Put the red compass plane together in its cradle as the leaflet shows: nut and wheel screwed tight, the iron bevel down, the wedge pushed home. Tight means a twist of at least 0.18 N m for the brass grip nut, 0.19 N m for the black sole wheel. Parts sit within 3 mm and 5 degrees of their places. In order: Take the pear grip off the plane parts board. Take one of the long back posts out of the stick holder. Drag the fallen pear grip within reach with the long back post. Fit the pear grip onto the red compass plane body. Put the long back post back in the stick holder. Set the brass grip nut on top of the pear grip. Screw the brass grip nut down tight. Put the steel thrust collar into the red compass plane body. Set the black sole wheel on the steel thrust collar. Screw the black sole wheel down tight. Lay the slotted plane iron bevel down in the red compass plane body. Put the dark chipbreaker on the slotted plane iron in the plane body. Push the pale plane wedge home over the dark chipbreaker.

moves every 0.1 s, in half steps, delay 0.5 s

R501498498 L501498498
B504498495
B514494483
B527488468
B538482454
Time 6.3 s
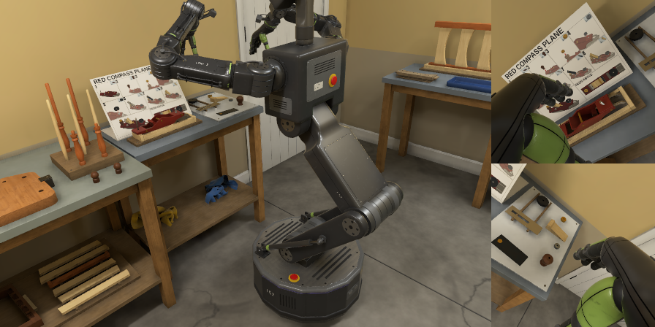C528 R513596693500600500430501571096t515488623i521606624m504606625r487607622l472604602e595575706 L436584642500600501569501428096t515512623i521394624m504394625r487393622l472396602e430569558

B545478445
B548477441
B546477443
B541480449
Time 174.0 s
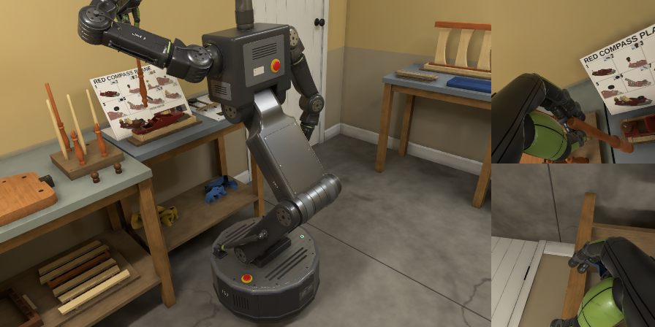C528 R537737681488496599480598501070t515505624i524589625m506590626r490540566l478539560e566643643 L389553622499600502587502451003t515464624i524441626m506451623r490457556l478458551e387534543

hold
hold
hold
L494500501
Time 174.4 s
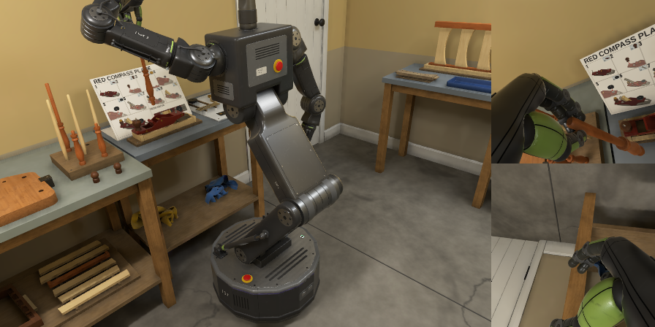C528 R538737680488496599479598501070t515505624i524589625m506590626r490540566l478539560e567643643 L392552621498600502587502450003t515464624i524441626m506450624r490457556l478458551e387534543

L487502501
L477504501
L469504502
L460506501
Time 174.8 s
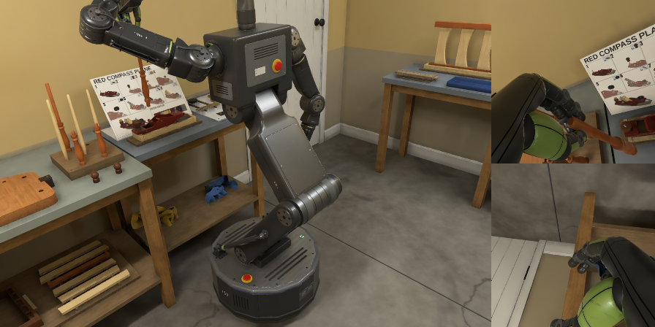C528 R537737680488496599479598501070t515505624i524589625m506590626r490540566l478539560e567643643 L391552621499600502587502451003t515464624i524441626m506450624r490457556l478458551e387534543

L452508502
L442510503501500498500
L433512501
L430514502
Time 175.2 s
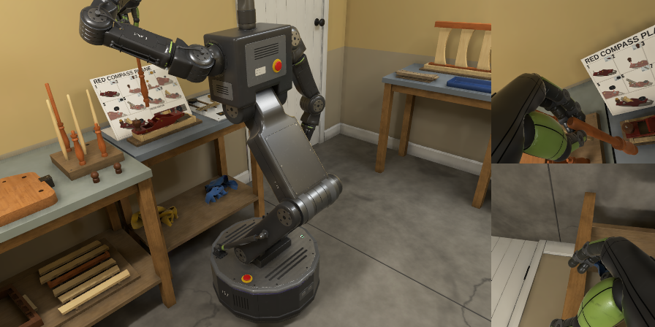C528 R537737680488496599479598501070t515505624i524589625m506590626r490540566l478539560e567643643 L388553621499600502587502450003t515464624i524441626m506450624r490457556l478458551e387535542

L429512503
L430512504501500498500
L433512504e496510499
L432514503e497508500
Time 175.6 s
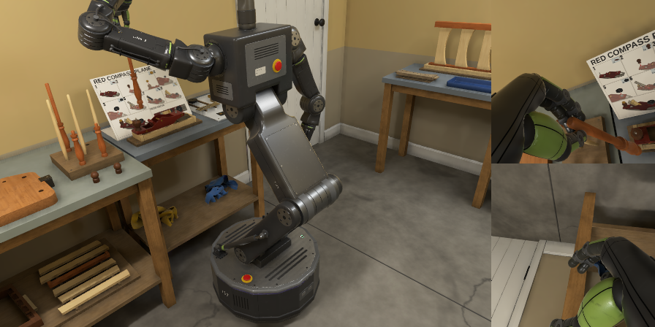C528 R537737680488496599479598501070t515505624i524589625m506590626r490540566l478539560e567643643 L378555622499600502587502451003t515464624i524441626m506450624r490457556l478458551e385539541

L433516501502500501500e496510502
L438524497
L441530493
L445540488
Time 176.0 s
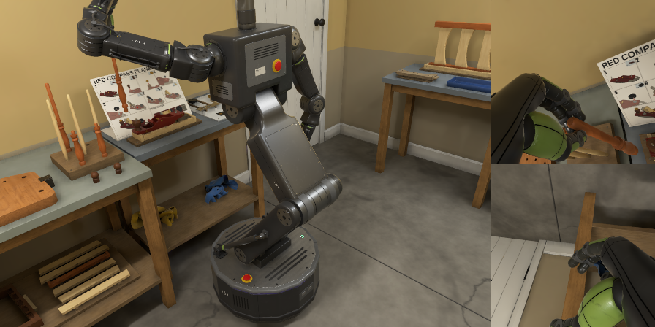C528 R537737680488496599479598501070t515505624i524589625m506590626r490540566l478539560e567643643 L362558622500600502587501450003t515464624i524441626m506450624r490457556l478458551e384543540

L449544486
L456540486
L462534488
L469528492
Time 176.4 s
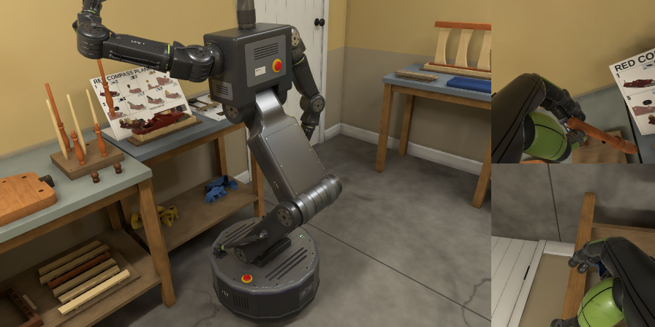C528 R537737680488496599479598501070t515505624i524589625m506590626r490540566l478539560e566643643 L347562622501600503587501450003t515464624i524441626m506450624r490457556l478458551e383545541

L475522494
L482518494
L486512495
L491508496
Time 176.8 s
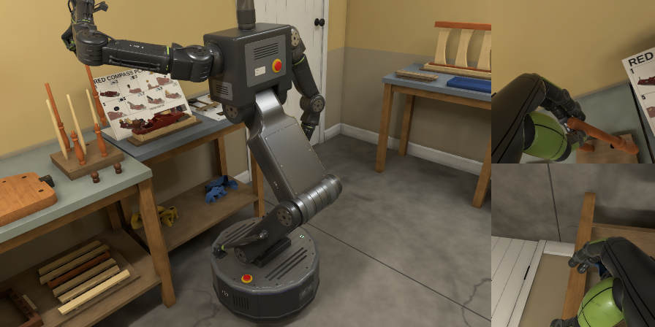C528 R537737680488496599480598501070t515505624i524589625m506590626r490540566l478539560e566643643 L335571619501600503587501451003t515464624i524441626m506450624r490457556l478458551e381551539

L496504499
hold
L502498501
hold
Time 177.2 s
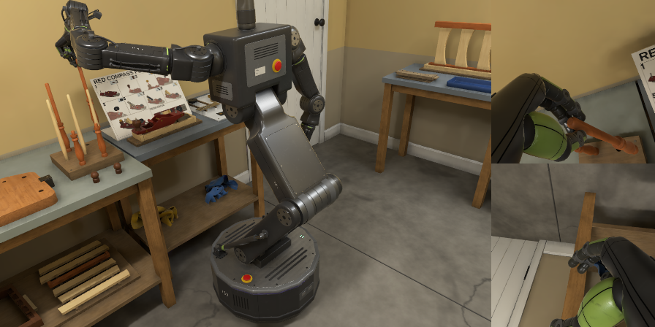C528 R537737680488496599479598501070t515505624i524589625m506590626r490540566l478539560e566643643 L329577618500600503587501451003t515464624i524441626m506450624r490457556l478458551e381553539

hold
hold
hold
L504496501
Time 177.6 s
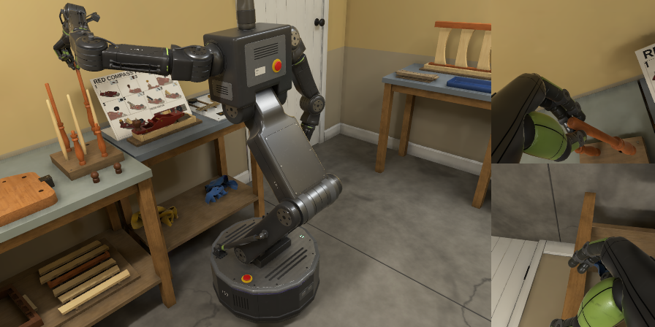C528 R537737680488496599480598501070t515505624i524589625m506590626r490540566l478539560e566643643 L327579617500600503587501451003t515464624i524441626m506450624r490457556l478458551e381554539

hold
hold
hold
L498498499
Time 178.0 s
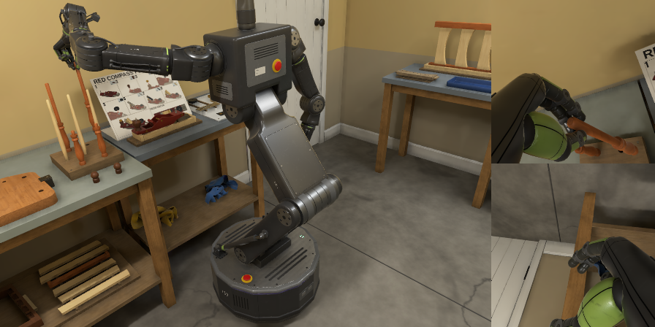C528 R537737680488496599479598501070t515505624i524589625m506590626r490540566l478539560e566643643 L327579617500600503587501451003t515464624i524441626m506450624r490457556l478458551e381554539

L495500497
L492502494
L487504493
L483504490
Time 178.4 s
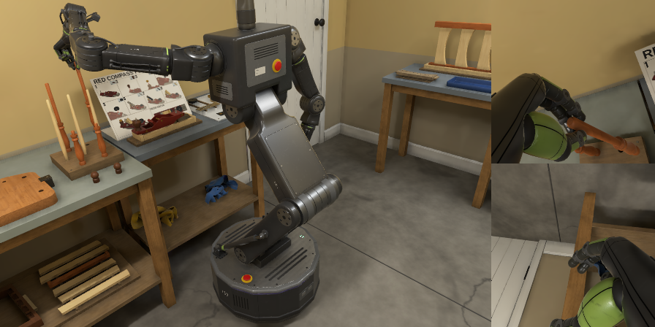C528 R537737680488496599479598501070t515505624i524589625m506590626r490540566l478539560e566643643 L327579617500600503587501451003t515464624i524441626m506450624r490457556l478458551e381554539

L479506488
L479508488
L478508489501500498500
L478508489e501500498
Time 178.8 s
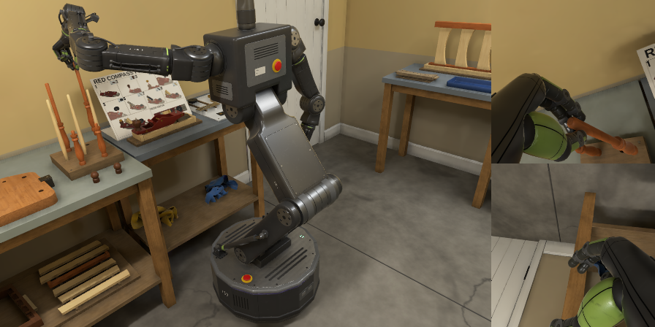C528 R537737680488496599479598501070t515505624i524589625m506590626r490540566l478539560e566643643 L326579616500600503587501451003t515464624i524441626m506450624r490457556l478458551e381555538

L483510490e501498498
L487510493
L493510495
L498508499
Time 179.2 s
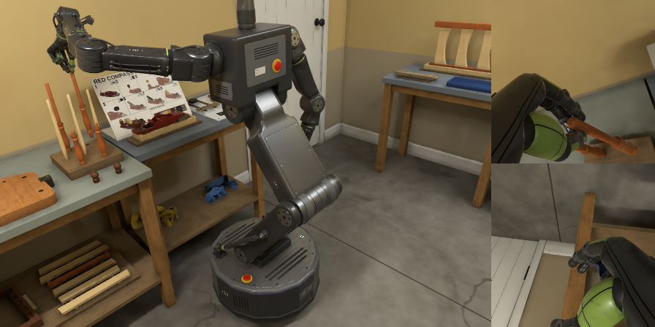C528 R537737680488496599480598501070t515505624i524589625m506590626r490540566l478539560e566643643 L321581614500600503587501451003t515464624i524441626m506450624r490457556l478458551e381555538

L500506500
L502502501
L503500502
hold
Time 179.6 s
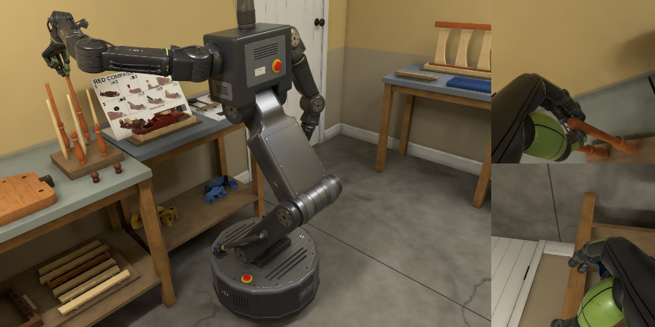C528 R537737680488496599479598501070t515505624i524589625m506590626r490540566l478539560e567644643 L317584612501600503587501451003t515464624i524441626m506450624r490457556l478458551e381556538

L503498500
hold
hold
hold
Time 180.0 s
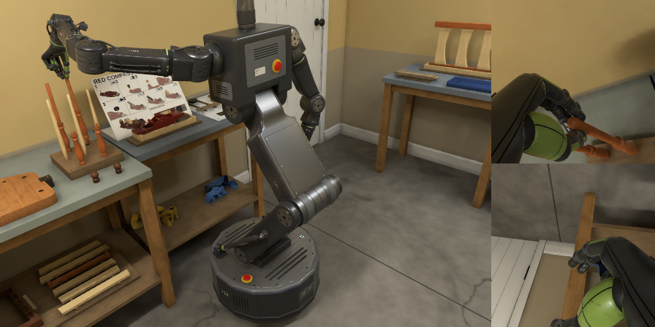C528 R537737680488496599480598501070t515505624i524589625m506590626r490540566l478539560e567644643 L316586611501600504587501451003t515464624i524441626m506450624r490457556l478458551e380557538

hold
hold
hold
L500496500
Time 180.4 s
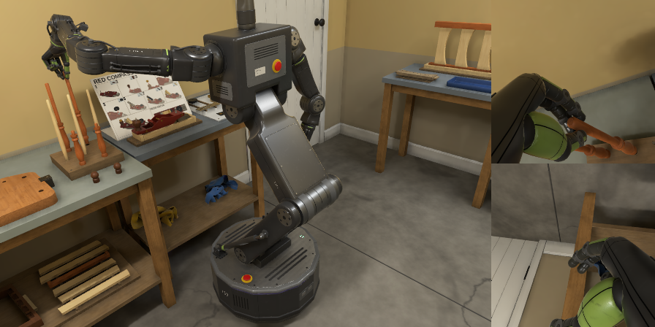C528 R537737680488496599480598501070t515505624i524589625m506590626r490540566l478539560e567644643 L316586611501600503587501451003t515464624i524441626m506450624r490457556l478458551e380557538

L497496500
L497498500
L500500500
hold
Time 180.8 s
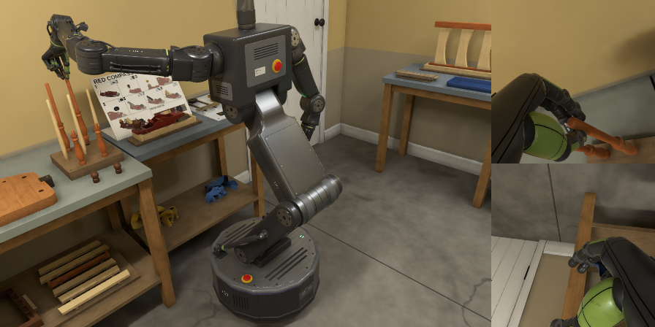C528 R537737680488496599480598501070t515505624i524589625m506590626r490540566l478539560e567644643 L316586611501600504587501451003t515464624i524441626m506450624r490457556l478458551e380557538

L503502500
L503504500
L502504501
L502504501
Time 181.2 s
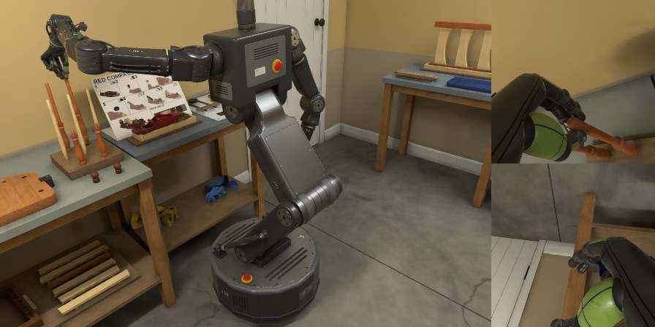C528 R537737680488496599479598501070t515505624i524589625m506590626r490540566l478539560e567644643 L316586611501600504587501451003t515464624i524441626m506450624r490457556l478458551e380557538

L502504501
L502504501
L503504500
L503504500
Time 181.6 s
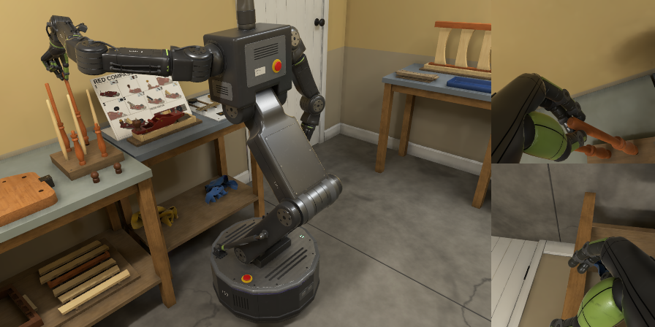C528 R537737680488496599480598501070t515505624i524589625m506590626r490540566l478539560e567644643 L316587611501600504587501451003t515464624i524441626m506450624r490457556l478458551e380557538

L502504501
L502504501
L502504501
hold
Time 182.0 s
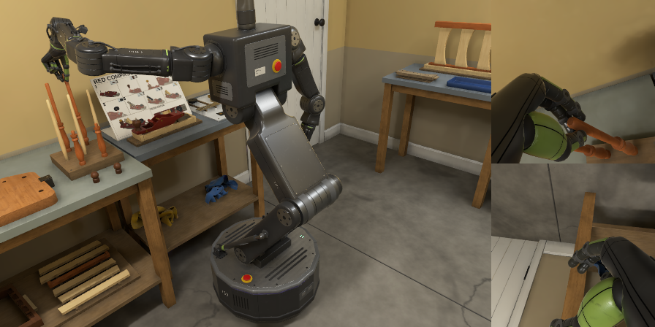C528 R537737680488496599480598501070t515505624i524589625m506590626r490540566l478539560e567644643 L315589611501600503587501451003t515464624i524441626m506450624r490457556l478458551e380558537

hold
hold
hold
hold
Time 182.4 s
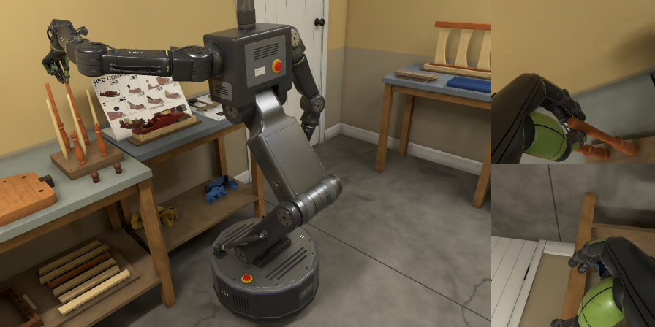C528 R537737680488496599480598501070t515505624i524589625m506590626r490540566l478539560e567644643 L315590611501600503587501451003t515464624i524441626m506450624r490457556l478458551e380558537

hold
L503498500
L504502501
L503504502
L502504501
L502506501
L503506500
L503504500
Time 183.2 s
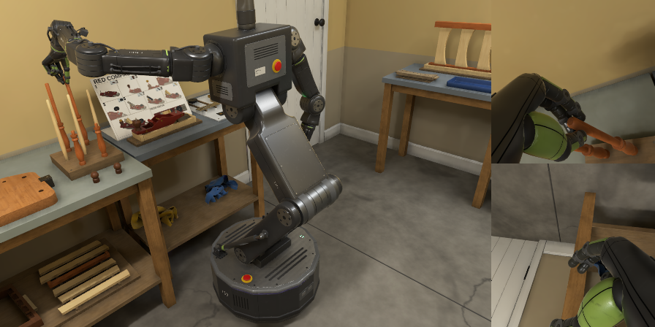C528 R537737680488496599480598501070t515505624i524589625m506590626r490540566l478539560e567644643 L315591611501600504587501451003t515464624i524441626m506450624r490457556l478458551e380559537

L502504501
L503504502
L502496501
Lt502494498m500501499
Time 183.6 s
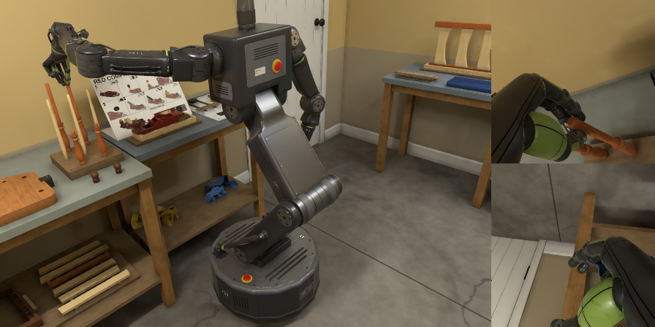C528 R537737680488496599480598501070t515505624i524589625m506590626r490540566l478539560e567644643 L315593611501600503587501451003t515464624i524441626m506450624r490457556l478458551e380559537

L502498501
hold
hold
hold
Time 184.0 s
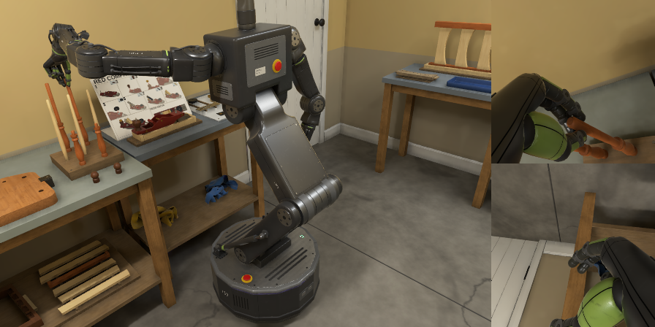C528 R537737680488496599479598501070t515505624i524589625m506590626r490540566l478539560e567644643 L316593611501600504587501451003t515464624i524442626m506450624r490457556l478458551e380560537

Lt502495499i499506498m500500501
Lt501498499i499502499m500500501
Lt500501500i500499500m500499500
Lt500503500i500497500m500497499
Lt500505500i500495500m500494499
Lt500516500i501485500m500480501r500501502l500501501
Lt500517500i500483500m500476502r500502506l501502505
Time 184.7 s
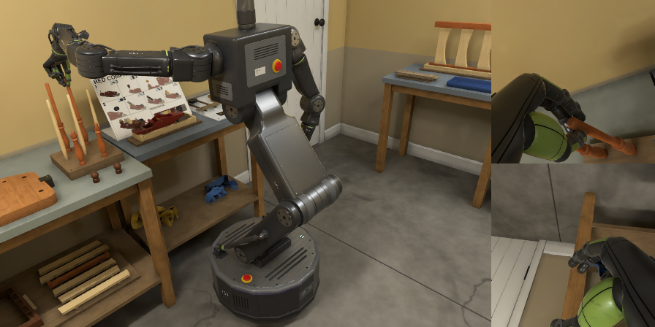C528 R537737680488496599479598501070t515505624i524589625m506590626r490540566l478539560e567644643 L316593611501600504587501451003t515464624i524442626m506451624r490457556l478458551e380560537

Lt500513500r500502504l500502504
Li499495499m500489500r500503504
Lm500496500r500502504l500501505
hold
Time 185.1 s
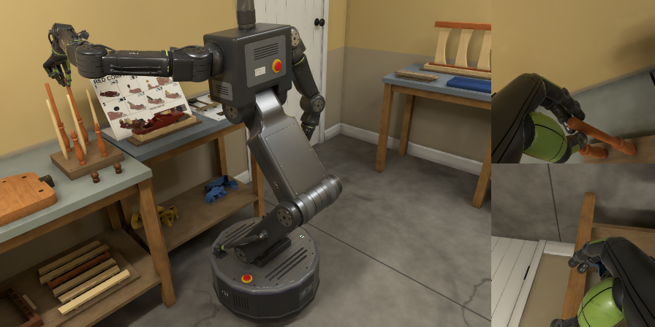C528 R537737680488496599480598501070t515505624i524589625m506590626r490540566l478539560e567644643 L316593611501600503587501451011t515468624i524438626m506447623r490457556l478458551e380560537

hold
Lr500499502
hold
hold
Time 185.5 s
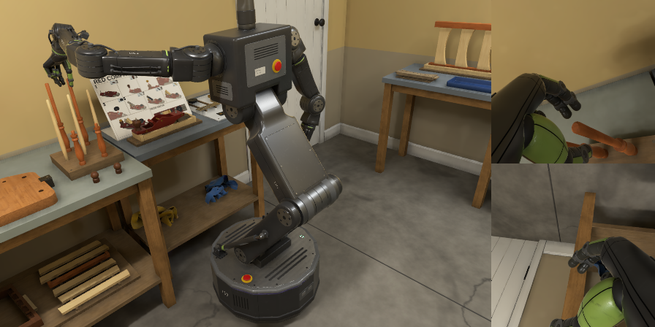C528 R537737680488496599480598501070t515505624i524589625m506590626r490540566l478539560e567644643 L316593611501600504587501451044t515483624i524423625m506424625r490459561l478460555e380560537

L506496502497506500500t500489500i500509500m500510500
L512494504496514502500t500488500i500511500m500512500r500500501
L514492505496516502500t500493500i500508501m500507500
L512494504497516500500t500497499i500501500m500501499r500500499
L510494503497514500500t500498500i500502500m500502500r500499500
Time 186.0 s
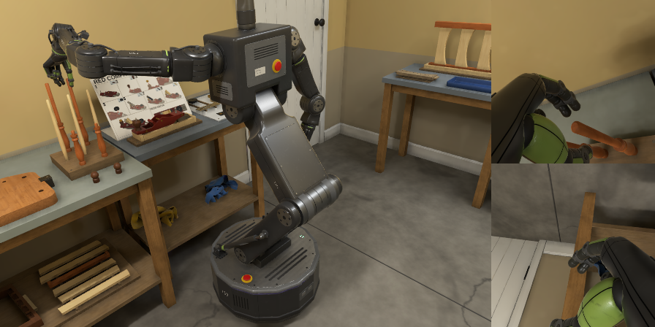C528 R537737680488496599480598501070t515505624i524589625m506590626r490540566l478539560e567644643 L316593611501600504587501451046t515484624i524423625m506423625r490460565l478461559e380560537

L509496501499510502500t500498500i500501500m500503500
L506496502t501495499i500504499m500505499r500499498l501499498
Lt500499500i500502500m500501500r500500501l501500500
Lt500498500m500501500r500501500
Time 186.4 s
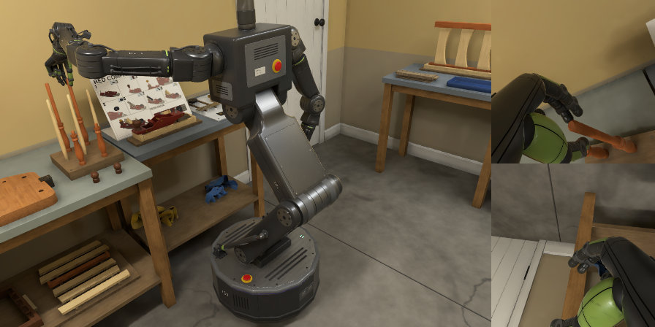C528 R537737680488496599480598501070t515505624i524589625m506590626r490540566l478539560e567644643 L317593611500600501582500443026t515474624i524432625m506433625r490460566l478461559e380560536

Lt500504501i500498501m500498501r500501501
Lt500498500i500501500m500502500r500500499
Lt500497500i500505500m500504500r500500501
Lt500496500i500505500
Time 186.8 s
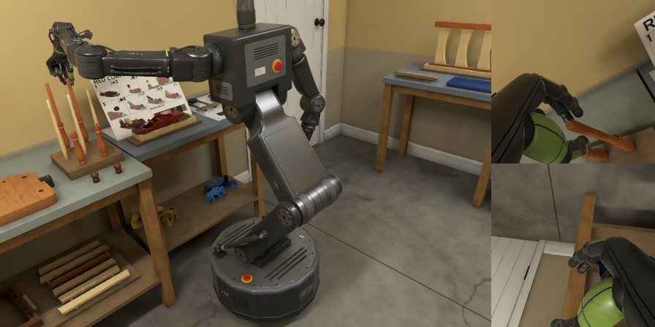C528 R537737680488496599479598501070t515505624i524589625m506590626r490540566l478539560e567644643 L319592612499600500578501438020t515471623i524434625m506436625r490459565l479461558e380560536

Lt500497500i500505500m500504500r500500501
Lt500497500i500505500m500504500
Li500505500m500504500
Lt499497500i500505500m500505500
Lt499497500i500505500m500505500
Lt500501500i500506500m500499500
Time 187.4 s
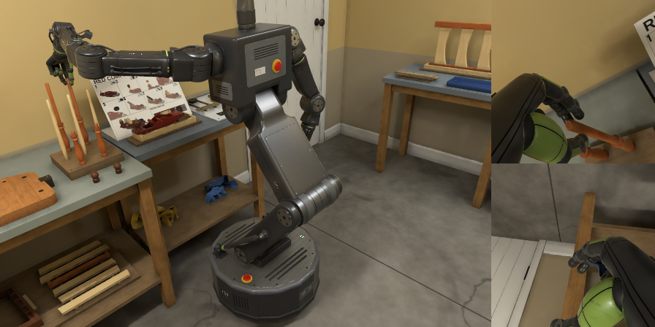C528 R537737680488496599480598501070t515505624i524589625m506590626r490540566l478539560e567644643 L319592612499600500578500438015t515469624i524438625m506438625r490460566l479461559e380560536

Lt500497499i499502499m500501499r500500499
Lt501495499m500501499r500500497l500499498
Lt501493499i499501499m500504499l500500498
Lm500503499r500500497l500500497
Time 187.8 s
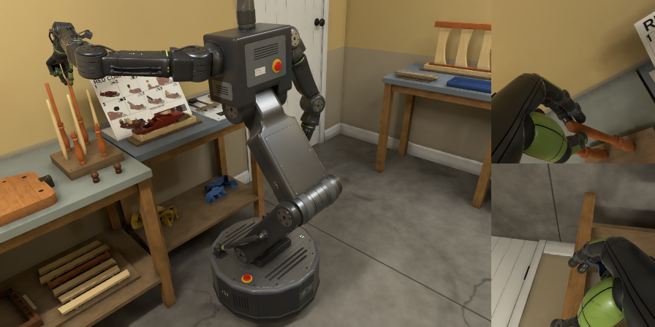C528 R537737680488496599479598501070t515505624i524589625m506590626r490540566l478539560e567644643 L319592612499600500578501438009t515467624i524443626m506443625r490460566l479461559e380560536

Lr500500497l500500498
hold
hold
L502498501500492500500r499499499l500499499
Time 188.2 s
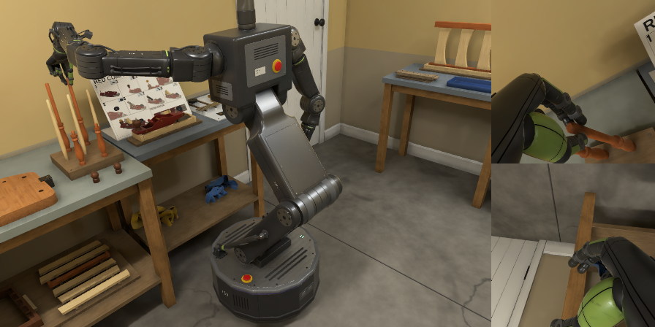C528 R537737680488496599480598501070t515505624i524589625m506590626r490540566l478539560e567644643 L319592612499600500578500438007t515466624i524445625m506443625r490460565l479461558e380560536

L502498501500482500500
L502498501500472500500
L502498501499466502500
L502498501499464502500
